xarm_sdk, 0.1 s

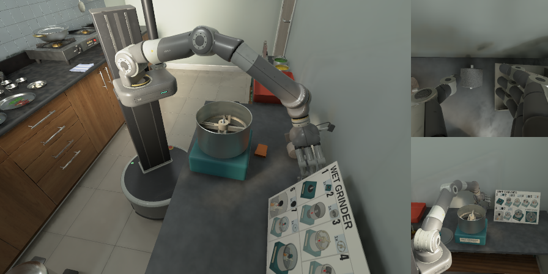R 819 418 111, 51 5 -86, 64 -69 34, 79, tips 0 -52 176, 30 50 178, 0 50 178, -30 50 178. Base. Camera 1068 -176 727, -66 36 -66, 50 86 -3
arm.set_servo_cartesian([819.4, 418.3, 110.8, 158.2, -22.3, 51.6])
arm.set_gripper_position(439)
arm.move_thumb(0.0, -52.0, 175.9)
arm.move_index(30.3, 49.8, 177.6)
arm.move_middle(0.0, 49.9, 178.0)
arm.move_ring(-30.3, 50.3, 178.1)
base.move(0.0, 0.0, 0.0)

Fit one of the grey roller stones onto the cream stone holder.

arm.set_servo_cartesian([818.9, 417.7, 87.6, 158.3, -22.3, 51.6])
arm.set_gripper_position(443)
arm.move_thumb(0.0, -52.5, 175.9)
arm.move_index(30.3, 50.2, 177.7)
arm.move_middle(0.0, 49.6, 178.0)
arm.move_ring(-30.3, 50.0, 178.1)
base.move(0.3, 0.0, 0.0)
